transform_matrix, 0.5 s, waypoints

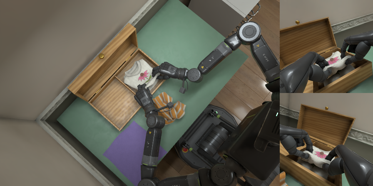R 561 38 849, 33 44 -83, 91 9 41, 2, tips 14 39 124, 17 56 125, 6 55 125, -10 42 56, -22 42 51. L 559 121 847, 34 -44 -83, -91 9 -41, 0, tips 21 -41 123, 22 -59 126, 4 -53 123, -10 -43 56, -22 -42 51. Base. Camera 435 311 2115, 10 -12 -99, -75 -66 0
right matrix: -0.258 0.907 0.333 0.561 0.893 0.093 0.440 0.038 0.368 0.411 -0.834 0.849; gripper: 0.002; thumb: 0.014 0.039 0.124; index: 0.017 0.056 0.125; middle: 0.006 0.055 0.125; ring: -0.010 0.042 0.056; little: -0.022 0.042 0.051
left matrix: -0.252 -0.908 0.336 0.559 -0.895 0.086 -0.437 0.121 0.368 -0.411 -0.834 0.847; gripper: 0.000; thumb: 0.021 -0.041 0.123; index: 0.022 -0.059 0.126; middle: 0.004 -0.053 0.123; ring: -0.010 -0.043 0.056; little: -0.022 -0.042 0.051
base: 0.000 0.000 0.000

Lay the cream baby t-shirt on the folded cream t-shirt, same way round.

right matrix: -0.251 0.915 0.316 0.562 0.893 0.093 0.440 0.037 0.373 0.393 -0.841 0.845; gripper: 0.031; thumb: 0.015 0.023 0.124; index: 0.024 0.070 0.125; middle: 0.006 0.070 0.125; ring: -0.010 0.041 0.065; little: -0.021 0.039 0.059
left matrix: -0.245 -0.915 0.320 0.561 -0.895 0.086 -0.437 0.121 0.372 -0.394 -0.840 0.844; gripper: 0.031; thumb: 0.014 -0.023 0.124; index: 0.023 -0.070 0.125; middle: 0.007 -0.070 0.125; ring: -0.010 -0.042 0.063; little: -0.021 -0.040 0.056
